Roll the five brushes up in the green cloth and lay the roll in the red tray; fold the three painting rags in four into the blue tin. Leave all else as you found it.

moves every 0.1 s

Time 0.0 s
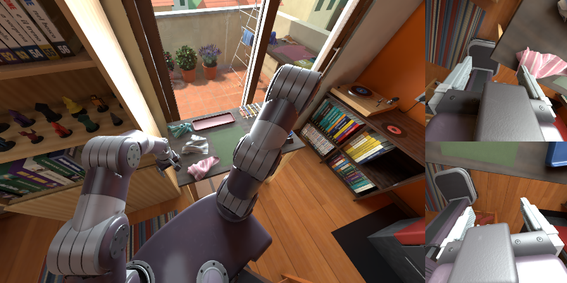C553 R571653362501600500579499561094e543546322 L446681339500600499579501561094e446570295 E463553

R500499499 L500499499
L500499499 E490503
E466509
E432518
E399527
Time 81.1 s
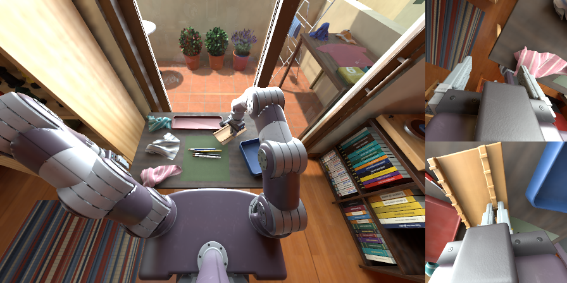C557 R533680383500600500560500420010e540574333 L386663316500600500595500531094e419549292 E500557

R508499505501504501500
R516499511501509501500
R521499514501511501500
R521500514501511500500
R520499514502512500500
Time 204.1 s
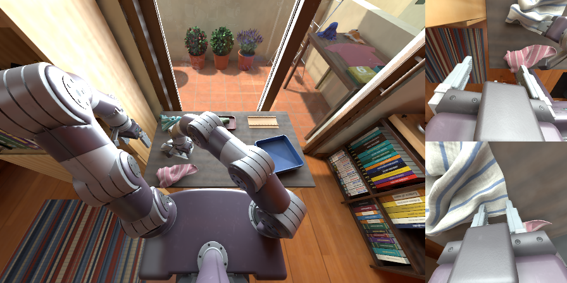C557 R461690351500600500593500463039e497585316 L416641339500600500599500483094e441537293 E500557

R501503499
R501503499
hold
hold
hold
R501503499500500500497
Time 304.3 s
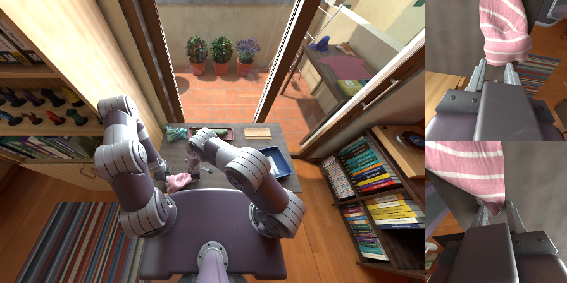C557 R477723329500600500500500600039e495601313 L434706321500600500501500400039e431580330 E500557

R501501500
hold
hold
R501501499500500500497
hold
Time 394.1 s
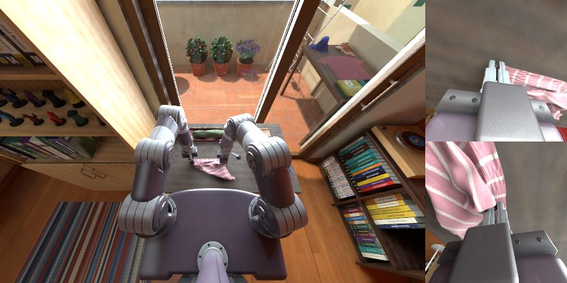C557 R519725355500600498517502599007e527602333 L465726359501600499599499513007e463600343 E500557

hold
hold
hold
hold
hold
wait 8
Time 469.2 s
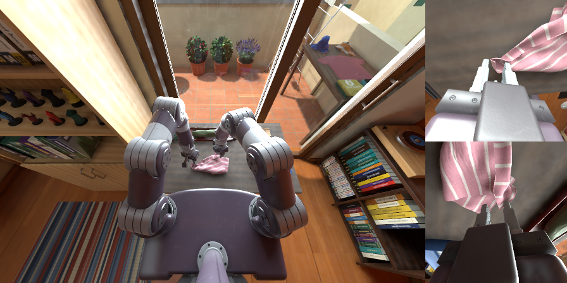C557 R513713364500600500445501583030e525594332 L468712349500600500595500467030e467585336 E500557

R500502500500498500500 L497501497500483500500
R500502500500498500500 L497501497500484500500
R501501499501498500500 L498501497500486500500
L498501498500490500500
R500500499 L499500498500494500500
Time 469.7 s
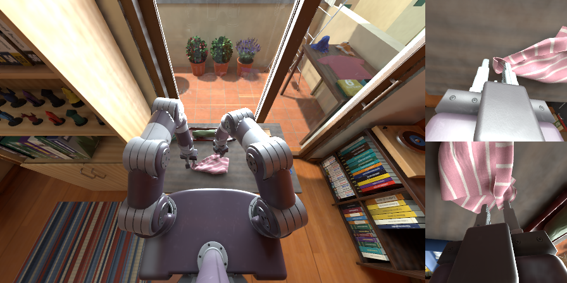C557 R513714364500600500442500582030e525595332 L467713348500600500600500491030e465586335 E500557

hold
hold
hold
R501504500498500500500 L500506499500499500500
R502508500497500499500 L499512499500497500500
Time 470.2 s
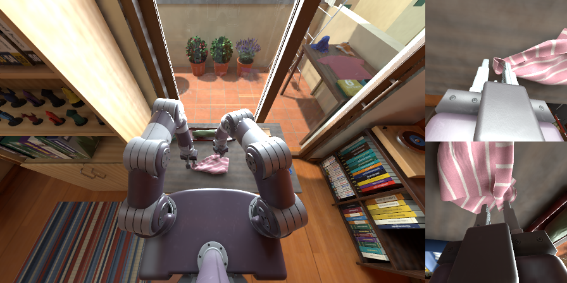C557 R513715365501600499442502582030e525596333 L466714348500600499600500494030e465587336 E500557

R502511501497500498500 L498515499500497500500
R501510501497500498500 L499513499500497500500
R500509500 L500511499
R500508499499500499500 L500509498501499500500
R501507499 L500508499
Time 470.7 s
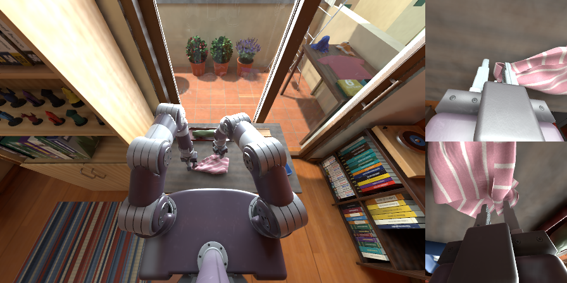C557 R513720365504600494442507581030e524603334 L466721348500600500600500497030e465594337 E500557

R501507499 L500507499
R500507500 L500506499
R500506500 L500505499500500500500
R500503499 L500503499
hold
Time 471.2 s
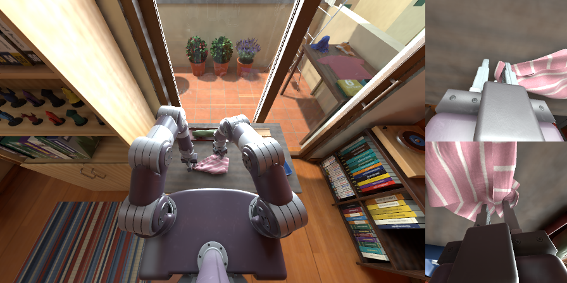C557 R513723365504600495442506581030e524606335 L466724348500600500600500497030e465597338 E500557

hold
hold
hold
R500501499500500500497 L500499499500500500497
hold
R501500498500500500497 L500499499500500500497
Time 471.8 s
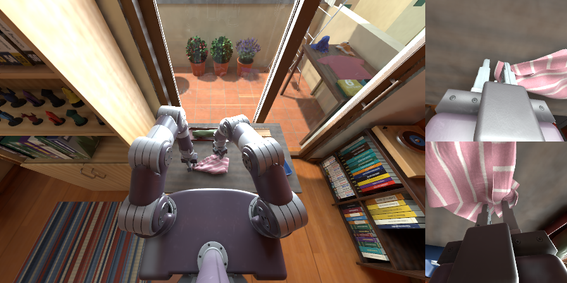C557 R513723365503600495442506581024e524606335 L466724348500600500600500497024e465597338 E500557

R501500498
R501500498500500500497 L501500499500500500497
hold
R501500498500500499497 L500499499500500500497
hold
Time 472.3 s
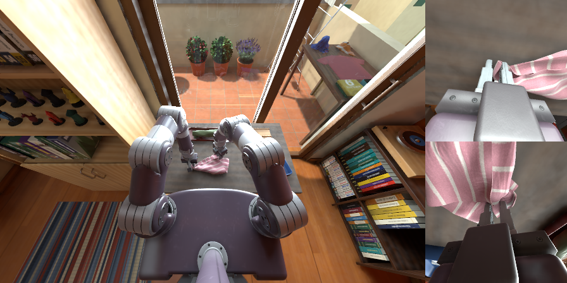C557 R514723365504600495442506581018e524606335 L466724348500600500600500497018e465597338 E500557

R500500499500500500497 L500499499500500500497
hold
R501500499500500500497 L501499499500500500497
hold
R500500499500500500497 L500499500500500500497
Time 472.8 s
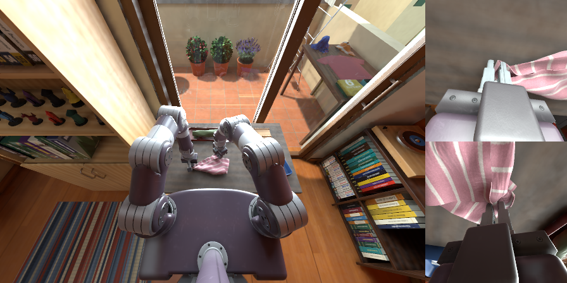C557 R514723365503600495442506581009e524606335 L466724348500600499600500497008e465597338 E500557

hold
R500500499500500500497 L500499499501500500497
hold
R500500499500500500497 L500500499500500500500
hold
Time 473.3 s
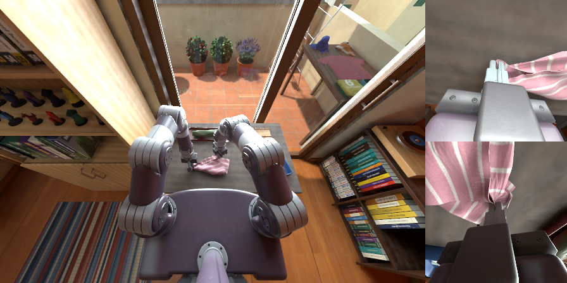C557 R513723365503600495442506582002e524606335 L466724348500600500600500497004e465597338 E500557

hold
R501500499500500500508
hold
hold
R500500499
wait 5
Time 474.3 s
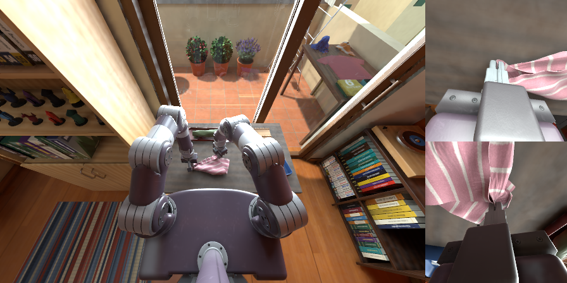C557 R514723365503600495442506582002e524606335 L466724348500600500600500497004e465597338 E500557

R500500499500500500504 L500501499500500500497
hold
hold
L500501500500500500504
hold
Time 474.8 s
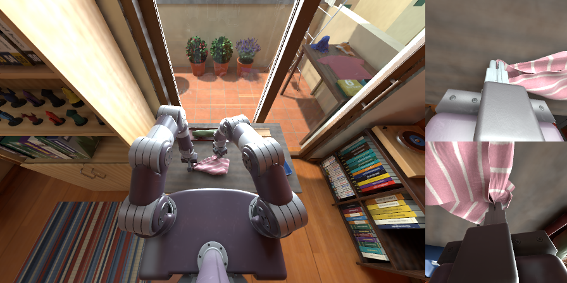C557 R513723365503600495442506582002e524606335 L466724348500600500600500497004e465597339 E500557

hold
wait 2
R501492499502501501500 L501494500500501500500
R501485498503503501500 L502487500500503500500
R502481499503504502500 L503482501500504500500
R503481499503504502500 L504481501500505500504
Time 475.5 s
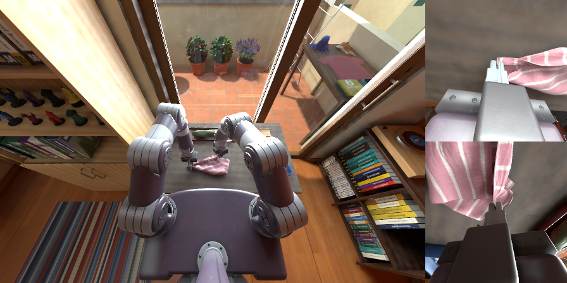C557 R514719365501600498445503584002e525601334 L467719348500600500600500494002e465593337 E500557

R505479501502504501500 L505481504500506500500
R507479501501505500500 L506480506500507500500
R509479502500506500500 L508479508500508500500
R510479503500507500500 L508479508500509500500
R510479503500507500500 L508479509500510500500
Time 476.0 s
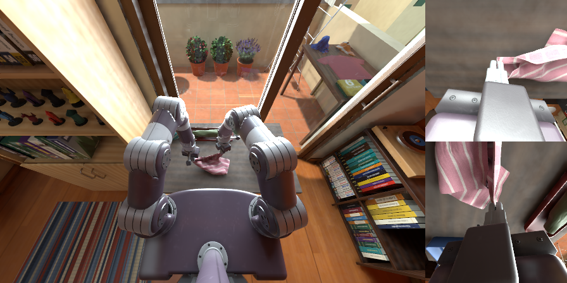C557 R518708366500600500454500589002e528591332 L470709352500600500598500481002e467584335 E500557

R509479503500506500500 L508478509500509500500
R509479503500506500500 L508478509500509500500
R509479503500506500500 L508479509500509500500
R510479503500507500500 L508479508500509500500
R510479503500507500500 L509478509500509500500
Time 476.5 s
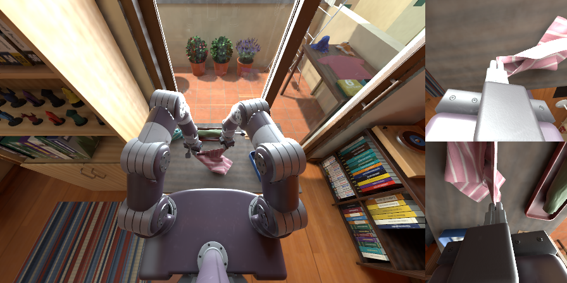C557 R523697368500600500464500593002e532582330 L474698357500600500594500465002e469575332 E500557

R510479503500506500500 L508479509500509500500
R509479503500506499500 L508479510500509500500
R509479505499506499500 L508478511500509500500
R509478506499506500500 L509478512500509500500
R509478507500505500500 L509478513500509500500
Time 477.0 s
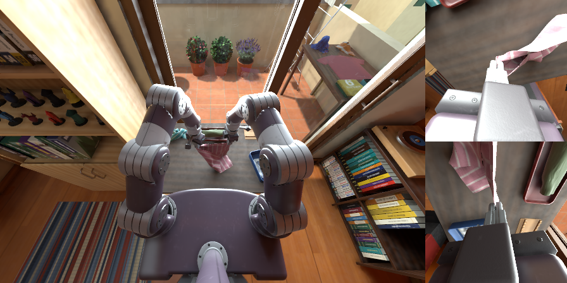C557 R528686371500600500475500597002e536575328 L478687363500600500586500450002e470569328 E500557

R510478507500505500500 L509478513500510500500
R509478507500506500500 L508478513500510500500
R509477508500506500500 L508478513500509500500
R509478507500505500500 L508478514500509500500
R509478508500505500500 L508477514500509500500
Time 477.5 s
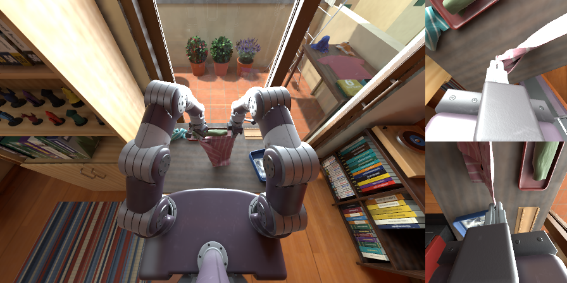C557 R532675375500600500484500599002e540569326 L483675371500600500576500435002e471565327 E500557

R509478508500506500500 L508478513500509500500
R509477507500506499500 L509478513500509500500
R509478506500505499500 L509478513500509500500
R509478507500505500500 L508478513500509500500
R508479507500505500500 L507480512500509500500
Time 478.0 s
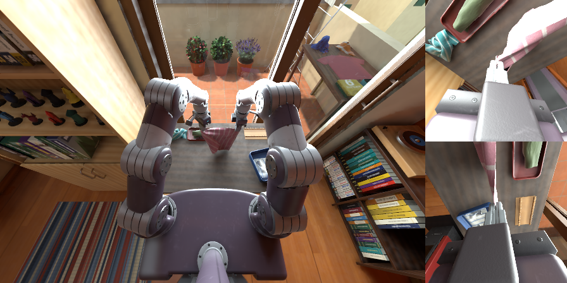C557 R537663379500600500494500600002e543564324 L487664378500600500565500424002e472563326 E500557

R507482506500505500500 L507482510501508500500
R505488504 L505487507501505500500
R503493501500502500500 L502492504500503500500
R501496500
hold
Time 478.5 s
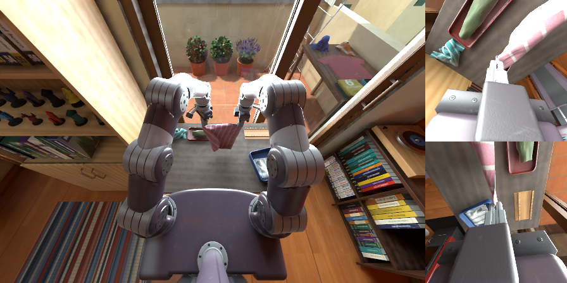C557 R540658381500600500500500600002e544562324 L489659382500600500558500418002e473563326 E500557

hold
hold
hold
hold
R499499498
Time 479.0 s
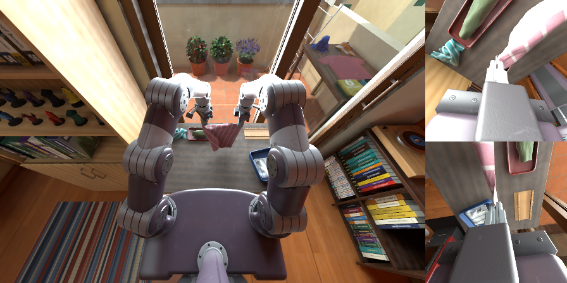C557 R540658381500600500500500600002e544562324 L489659382500600500558500418002e473563326 E500557

hold
R499499499
hold
hold
hold
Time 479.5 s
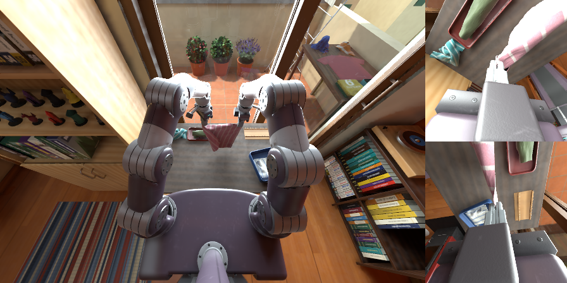C557 R539658381500600500500500600002e544562324 L489659382500600500558500419002e473563326 E500557

hold
hold
hold
hold
hold
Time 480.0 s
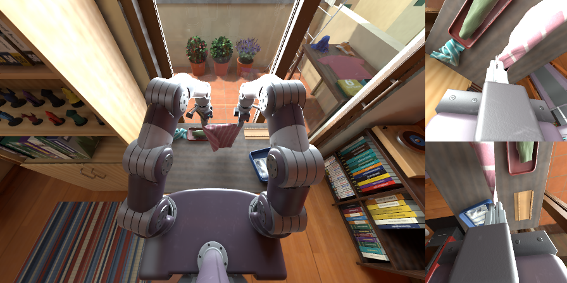C557 R539658381500600500500500600002e544562323 L489659382500600500558500419002e473563326 E500557

hold
hold
hold
L500498498500507500500
L499498498500514500500
L499498498500518500500
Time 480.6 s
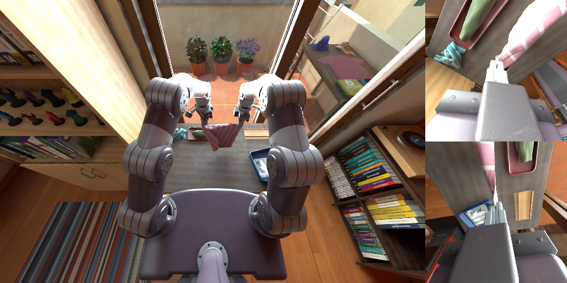C557 R539658381500600500500500600002e544562323 L489658382500600500550500413002e473563326 E500557

L499498498500518500500
L499498498500518501500
L499498498501518501500
L499498498501518500500
L499498498500518500500
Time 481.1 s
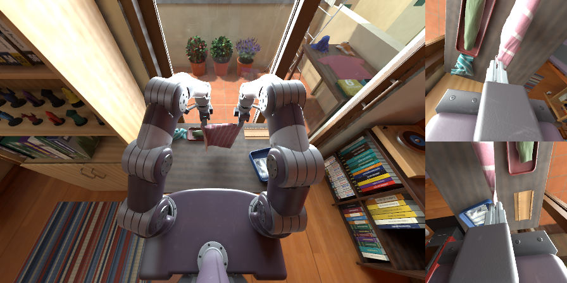C557 R539658381500600500500500600002e544562323 L489658382500600500519500402002e472562325 E500557

R499498499 L498498498500518500500
L498498498500518500500
L499498498500517500500
R500499498 L499498498500517500500
L499498498500518500500
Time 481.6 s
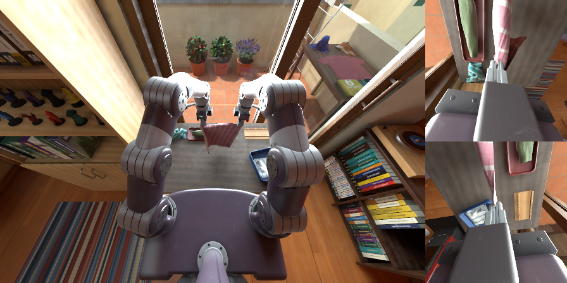C557 R539658381500600500500500600002e544562323 L489657381500600500487500401002e472562325 E500557

L499498498500518500500
R500498499 L499498498500516500500
L499499498500514500500
L499499498500510501500
L499499498500506501500
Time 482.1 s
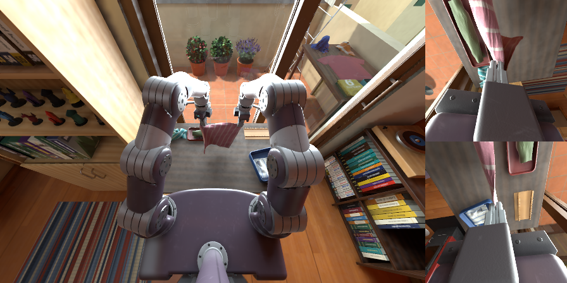C557 R539657381500600500500500600002e544562323 L488657381500600500461500408002e472562325 E500557

hold
L499499499
hold
hold
hold
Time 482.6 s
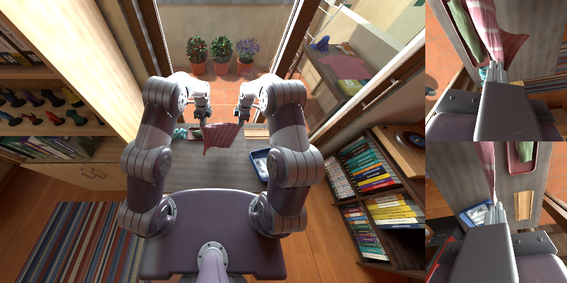C557 R539657381500600500500500600002e544562323 L488657381500600500459500409002e472562325 E500557

hold
hold
L499499498
hold
hold
